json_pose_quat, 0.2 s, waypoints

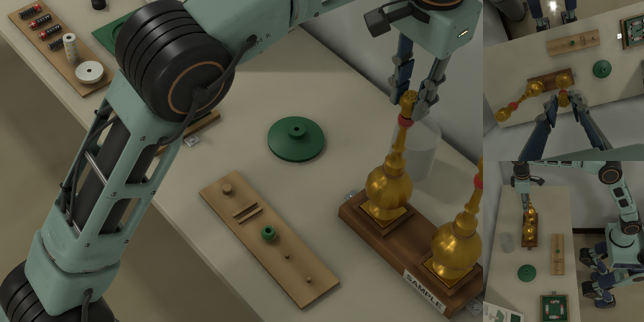R 569 -26 310, 0 0 -100, -6 100 0, 28. Base. Camera -34 -475 1087, 36 50 -79, 81 -58 0
{"arm": {"position": [0.569, -0.026, 0.310], "rotation": [0.001, 0.032, -0.999, -0.001], "gripper": 0.028}, "base": [0.000, 0.000, 0.000]}

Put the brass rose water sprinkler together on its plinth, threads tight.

{"arm": {"position": [0.569, -0.026, 0.307], "rotation": [0.001, -0.215, -0.977, -0.001], "gripper": 0.000}}
